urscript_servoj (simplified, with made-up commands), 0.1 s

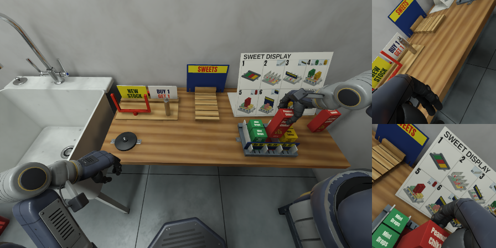R joints 99 100 -93 110 83 -50 27, 419 -429 192, 0 0 -100, 99 -17 0, 39, tips 15 18 124, 24 72 126, 7 72 125, -10 42 56, -22 42 51. L joints 31 3 -8 133 36 -112 -42, 332 200 102, 0 0 -100, -77 64 0, 14, tips 15 -32 124, 24 -61 126, 7 -60 125, -10 -40 66, -22 -40 59. Torso joints 539. Base. Camera 106 -13 614, 61 -10 -78, -16 -99 0
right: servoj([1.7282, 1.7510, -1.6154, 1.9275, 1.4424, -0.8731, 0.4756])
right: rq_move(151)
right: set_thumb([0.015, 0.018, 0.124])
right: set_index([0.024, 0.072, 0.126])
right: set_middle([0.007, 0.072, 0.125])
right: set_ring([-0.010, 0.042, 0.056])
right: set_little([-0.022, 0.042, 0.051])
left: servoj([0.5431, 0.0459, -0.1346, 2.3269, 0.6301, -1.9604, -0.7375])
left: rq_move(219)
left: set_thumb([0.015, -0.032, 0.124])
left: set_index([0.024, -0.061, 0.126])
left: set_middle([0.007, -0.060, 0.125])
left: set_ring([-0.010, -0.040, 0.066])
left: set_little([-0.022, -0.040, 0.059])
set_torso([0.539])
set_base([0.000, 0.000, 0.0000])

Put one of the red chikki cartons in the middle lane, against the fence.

right: servoj([1.7268, 1.7301, -1.6745, 1.9392, 1.3704, -0.8246, 0.5086])
right: rq_move(191)
right: set_thumb([0.016, 0.031, 0.122])
right: set_index([0.023, 0.065, 0.125])
right: set_middle([0.006, 0.065, 0.123])
right: set_ring([-0.011, 0.042, 0.057])
left: servoj([0.5430, 0.0413, -0.1350, 2.3256, 0.6279, -1.9559, -0.7414])
left: set_ring([-0.010, -0.040, 0.065])
left: set_little([-0.021, -0.040, 0.059])
set_torso([0.541])
set_base([0.000, 0.000, 0.0001])
